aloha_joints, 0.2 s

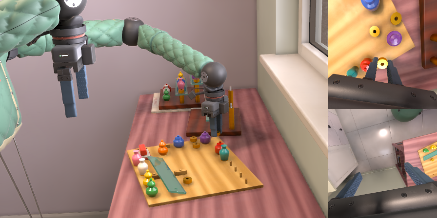R joints 145 87 -121 123 -75 108 -142, 524 -526 1179, 0 0 -100, 0 100 0, 110. L joints 85 38 -98 93 85 -78 22, 832 165 830, 0 0 -100, 55 83 0, 24. Torso joints 637. Base. Camera 755 -1461 1463, -6 95 -31, 100 4 -7
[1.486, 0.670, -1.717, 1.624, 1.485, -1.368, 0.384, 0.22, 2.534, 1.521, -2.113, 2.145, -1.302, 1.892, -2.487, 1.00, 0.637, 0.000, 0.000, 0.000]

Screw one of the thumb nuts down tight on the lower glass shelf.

[1.522, 0.684, -1.718, 1.639, 1.512, -1.389, 0.466, 0.16, 2.534, 1.522, -2.113, 2.147, -1.302, 1.893, -2.486, 1.00, 0.638, 0.000, 0.000, 0.000]
